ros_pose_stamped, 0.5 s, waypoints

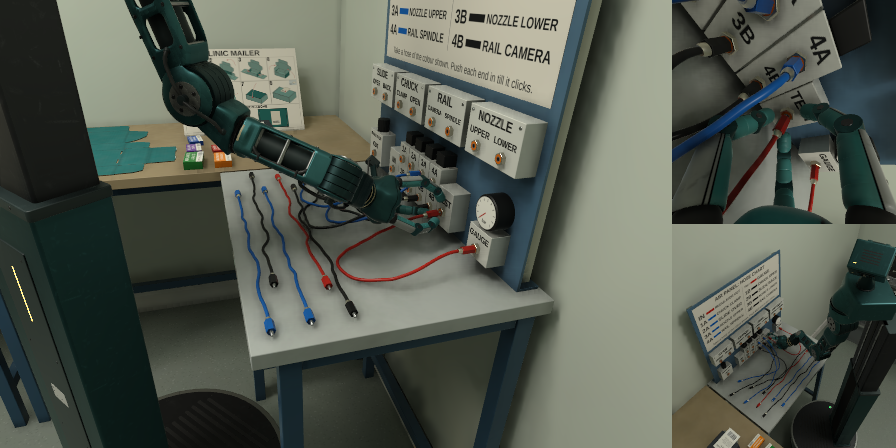R 403 -397 66, 73 -60 -34, -43 -78 46, 33, tips 0 -22 153, 27 16 155, -19 11 153. Base. Camera -360 -697 444, 73 50 -46, 57 -82 2
pose: {position: {x: 0.4029, y: -0.3966, z: 0.0658}, orientation: {x: 0.814, y: -0.071, z: 0.475, w: 0.327}}
gripper: {position: 0.0332}
thumb: {thumb_x: 0.0000, thumb_y: -0.0219, thumb_z: 0.1530}
index: {index_x: 0.0270, index_y: 0.0156, index_z: 0.1551}
middle: {middle_x: -0.0187, middle_y: 0.0108, middle_z: 0.1525}
base: {forward: 0.0000, left: 0.0000, turn_left: 0.000}

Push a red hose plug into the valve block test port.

pose: {position: {x: 0.4002, y: -0.3951, z: 0.0617}, orientation: {x: 0.754, y: -0.055, z: 0.541, w: 0.370}}
gripper: {position: 0.0267}
thumb: {thumb_x: 0.0000, thumb_y: -0.0216, thumb_z: 0.1525}
index: {index_x: 0.0188, index_y: 0.0112, index_z: 0.1526}
middle: {middle_x: -0.0190, middle_y: 0.0111, middle_z: 0.1528}
